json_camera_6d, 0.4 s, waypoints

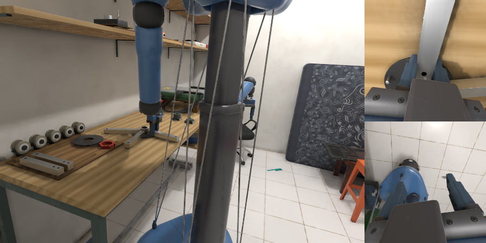R 409 -29 1415, -5 96 28, 100 6 -1, 76. L -174 71 1342, -5 96 29, -50 22 -84, 30. Base. Camera 483, 5 -96 -29
{"right": {"position": [0.409, -0.029, 1.415], "rotation": [0.028, -0.282, 0.959, 0.998, 0.057, -0.013], "gripper": 0.076}, "left": {"position": [-0.174, 0.071, 1.342], "rotation": [0.865, 0.188, -0.466, -0.499, 0.222, -0.838], "gripper": 0.030}, "base": [0.000, 0.000, 0.000]}

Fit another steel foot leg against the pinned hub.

{"right": {"position": [0.409, -0.029, 1.415], "rotation": [0.028, -0.282, 0.959, 0.998, 0.057, -0.013], "gripper": 0.076}, "left": {"position": [-0.174, 0.075, 1.343], "rotation": [0.865, 0.183, -0.467, -0.499, 0.222, -0.837], "gripper": 0.000}, "base": [0.000, 0.000, 0.000]}
